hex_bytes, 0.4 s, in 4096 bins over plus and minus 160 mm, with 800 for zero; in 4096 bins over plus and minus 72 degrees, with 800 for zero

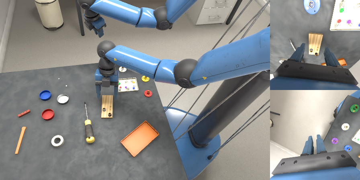R -124 651 798, 12 95 29, 72 12 -68, 15. L -63 751 497, 0 96 -29, 100 -1 -4, 66. Camera 809, 7 81 58, 100 -8 0

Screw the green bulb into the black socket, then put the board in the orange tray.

83E7E581E8098087D9D618B681081D7F17E678F4C4
